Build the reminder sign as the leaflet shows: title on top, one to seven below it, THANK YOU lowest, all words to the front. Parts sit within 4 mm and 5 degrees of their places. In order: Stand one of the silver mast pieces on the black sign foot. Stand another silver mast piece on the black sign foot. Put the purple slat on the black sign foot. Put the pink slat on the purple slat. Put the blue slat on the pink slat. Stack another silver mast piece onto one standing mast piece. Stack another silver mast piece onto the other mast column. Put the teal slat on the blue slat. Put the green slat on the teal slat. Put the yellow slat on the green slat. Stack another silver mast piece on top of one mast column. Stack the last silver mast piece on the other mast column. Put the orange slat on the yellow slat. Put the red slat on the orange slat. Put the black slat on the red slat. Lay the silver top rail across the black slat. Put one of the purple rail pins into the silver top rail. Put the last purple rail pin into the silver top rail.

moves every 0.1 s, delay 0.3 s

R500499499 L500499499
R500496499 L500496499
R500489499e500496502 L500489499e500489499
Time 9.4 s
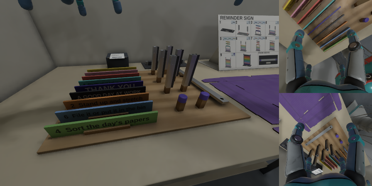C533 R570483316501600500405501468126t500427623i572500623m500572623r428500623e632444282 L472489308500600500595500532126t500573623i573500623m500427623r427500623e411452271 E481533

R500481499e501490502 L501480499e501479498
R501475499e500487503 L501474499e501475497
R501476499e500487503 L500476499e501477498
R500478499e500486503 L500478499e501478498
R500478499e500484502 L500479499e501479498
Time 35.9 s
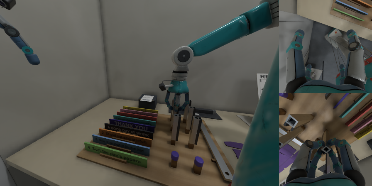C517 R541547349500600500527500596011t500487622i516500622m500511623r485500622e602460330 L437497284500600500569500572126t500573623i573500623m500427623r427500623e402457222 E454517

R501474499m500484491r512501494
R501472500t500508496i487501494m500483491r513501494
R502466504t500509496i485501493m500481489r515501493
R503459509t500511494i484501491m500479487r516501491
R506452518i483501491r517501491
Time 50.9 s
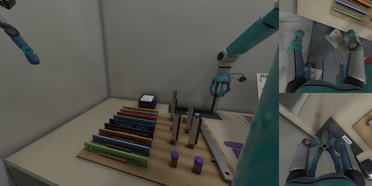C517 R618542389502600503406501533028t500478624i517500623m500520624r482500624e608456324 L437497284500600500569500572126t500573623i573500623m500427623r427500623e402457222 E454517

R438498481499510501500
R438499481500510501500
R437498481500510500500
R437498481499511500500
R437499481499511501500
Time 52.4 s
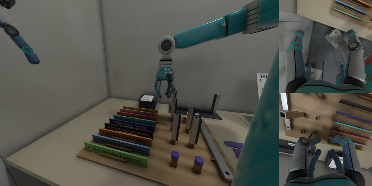C517 R527537363501600501433500574038t500474623i526500623m500526623r474500623e592465338 L437497284500600500569500572126t500573623i573500623m500427623r427500623e402457223 E454517

R448525484500509501500
R462524487500507501500
R477523492500504500500
R490518496500502500500e486508500
R498511498e494503500
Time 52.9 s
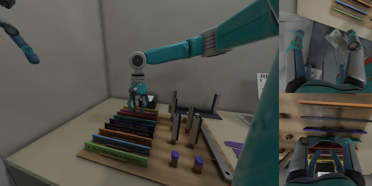C517 R496552354500600500448500586038t500474623i526500623m500526623r474500623e566483347 L437497284500600500569500572126t500573623i573500623m500427623r427500623e402457222 E454517

R500504499e501504499
Re502504499
R501499500
hold
R501499500t500504500i496500500m500496500r504500500
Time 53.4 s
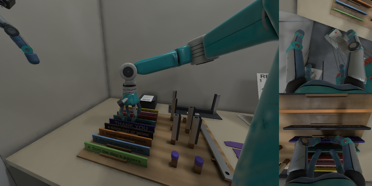C517 R490561352501600500452500588038t500474623i526500623m500526623r474500623e559488347 L437497284500600500569500572126t500573623i573500623m500427623r427500623e402457222 E454517

R499505500i495500500
R498511501t500504500i495500500m500496500r505500500
R498513500t500505500i495500500m500495500r505500500
R499512499i495500500r505500500
R501509499t500504500i495500500m500495500r505500500
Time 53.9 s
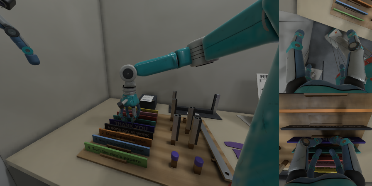C517 R489563352500600500452500588032t500478623i523500623m500523623r477500623e559490347 L437497284500600500569500572126t500573623i573500623m500427623r427500623e402457223 E454517

R501505500t500505500i494500500m500495500r505500500
R500502500i494500500m500495500r505500500
Rt500505500i494500500m500495500r505500500
Rt500505500i494500500m500495500r505500500
Rt500505500i494500499m500495500r505500500
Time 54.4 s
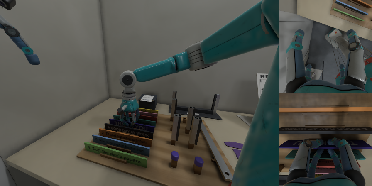C517 R489569352500600500452500587020t500484623i516500624m500517623r483500623e557493346 L437497284500600500569500572126t500573623i573500623m500427623r427500623e402457222 E454517

Rt500505500i498500499m500495500
Rt500502499i495500497m500496498r504500498
Rt500507496i487500493m500489494r512500493
Rt500511492i481500488m500482488r518500488
Rt500513492i479500488m500481488r520500488
hold
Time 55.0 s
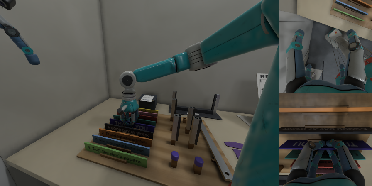C517 R489569352500600500452500587010t500489624i511500624m500512624r488500624e557493346 L437497284500600500569500572126t500573623i573500623m500427623r427500623e402457222 E454517

Ri481500488r518500489
hold
R501497500
R501491500
R501483500
R501478500
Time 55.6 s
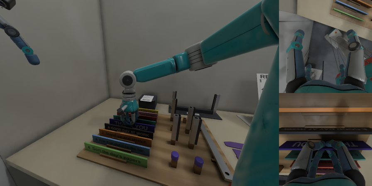C517 R489569352500600500451500587006t500491622i509500623m500510622r490500622e557493346 L437497284500600500569500572126t500573623i573500623m500427623r427500623e402457222 E454517

R504475500
R511470504
R520465508e522477501
R532464514500500501500e533472498
R543464519e542471494
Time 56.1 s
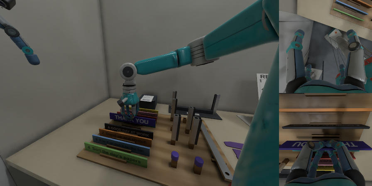C517 R490559353500600500452500587006t500491622i509500623m500510622r490500622e559489347 L437497284500600500569500572126t500573623i573500623m500427623r427500623e402457222 E454517

R547464521e543470490 Le500502500
R548466521500500500500
R549467522
R551472523500500501500
R554482524
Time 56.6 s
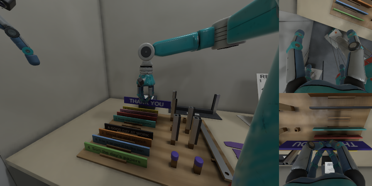C517 R510540362499600501452499588006t500491622i509500623m500510622r490500622e577474345 L437497284500600500569500572126t500573623i573500623m500427623r427500623e402457222 E454517

R556490525
R556494526501500501500
R556494526
R557495525
R557495525
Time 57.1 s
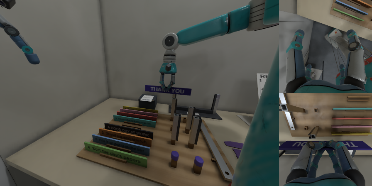C517 R539530375498600501452498587006t500491622i509500623m500510622r490500622e596462335 L437497284500600500569500572126t500573623i573500623m500427623r427500623e402457223 E454517

R557495526500500501500
R556495526
R555496525501500501500
R551497523
R536506516
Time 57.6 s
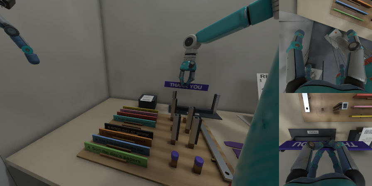C517 R570528389496600502452497588006t500491622i509500623m500510622r490500622e604455327 L437497284500600500569500572126t500573623i573500623m500427623r427500623e402457223 E454517

R520514508
R508514503
R502510501
R500505499
hold
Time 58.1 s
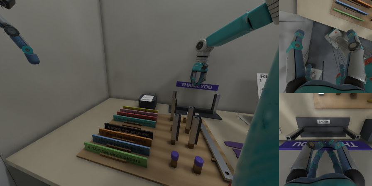C517 R589531398496600502452496587006t500491622i509500623m500510622r490500622e604458328 L437497284500600500569500572126t500573623i573500623m500427623r427500623e402457222 E454517

hold
hold
R499502499
R499506499500501500500
R499508499
R500507499
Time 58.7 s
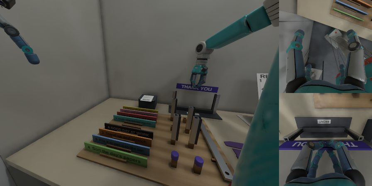C517 R589533398496600503452496587006t500491622i509500623m500510622r490500622e604459329 L437497284500600500569500572126t500573623i573500623m500427623r427500623e402457223 E454517

R501506499
R502505499500500499500
R502504499500500498500
R501504500500500498500
R500502500
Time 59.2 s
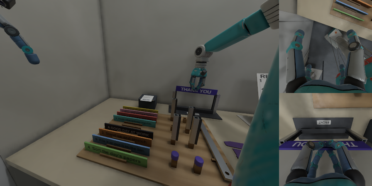C517 R589538398497600502452496588006t500491622i509500623m500510622r490500622e603460330 L437497284500600500569500572126t500573623i573500623m500427623r427500623e402457223 E454517

hold
R500499499i482499489r518499489
hold
R501500499
R500508500499500499500
R499517500
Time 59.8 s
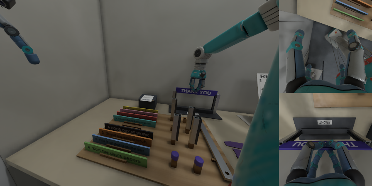C517 R589540398499600502452497588006t500491622i509500623m500510622r490500622e603461330 L437497284500600500569500572126t500573623i573500623m500427623r427500623e402457223 E454517

R499523499500500499500
R501526499e495510506
R501527499e494512507
R500527500e493514508
R501526499e495514505
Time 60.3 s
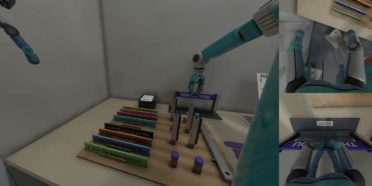C517 R589548398500600502452499588006t500491622i509500623m500510622r490500622e602465332 L437497284500600500569500572126t500573623i573500623m500427623r427500623e402457222 E454517

R500522499
R500515499
R500509500
R501504500
R501501499
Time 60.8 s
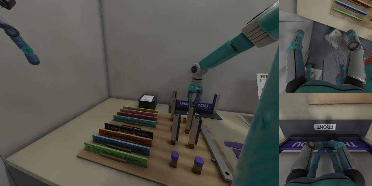C517 R589562398500600502452499588006t500491622i509500623m500510622r490500622e599472335 L437497284500600500569500572126t500573623i573500623m500427623r427500623e402457222 E454517

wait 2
Rt500509494i486499492m500487492r514499492
R501500499t500503499i495500498m500495498r505500498
Rt500499500i501500500m500501500r499500500
R500497499t500498500i502500500m500502500r498500500
R500489499t500497500i503500500m500503500r497500500
R500479500t500496500i504500500m500504500r496500500
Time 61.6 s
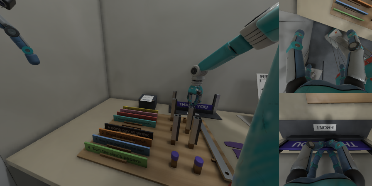C517 R589563398500600502452498588008t500490622i510500623m500511622r489500623e598474335 L437497284500600500569500572126t500573623i573500623m500427623r427500623e402457223 E454517

R497468499t500487500i515500499m500513500r487500500
R491461498t500487500i515500499m500513500r487500500
R478456496t500490500i511500500m500509500r490500500
R466455493499500500500
R455462491
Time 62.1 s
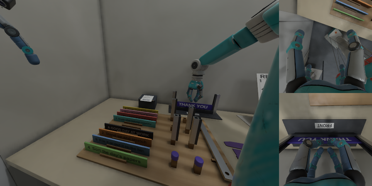C517 R587553398500600502452498588024t500481623i518500623m500519623r481500623e600469334 L437497284500600500569500572126t500573623i573500623m500427623r427500623e402457223 E454517

R448474489
R443489488
R440501488499499500500
R439510488
R439514488
